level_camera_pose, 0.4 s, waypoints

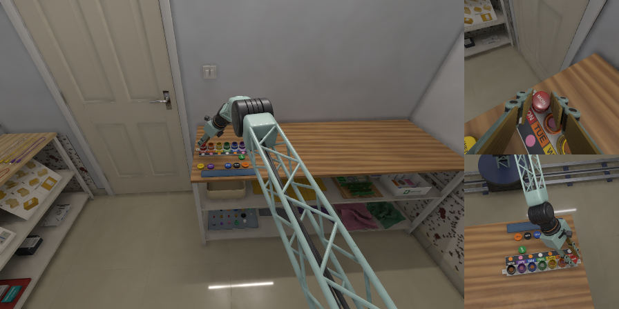R -195 801 1141, -49 80 35, 59 0 81, 42. Camera 870, 0 62 78, 100 0 0
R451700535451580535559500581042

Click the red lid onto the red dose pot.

R451702535454582534559500580032
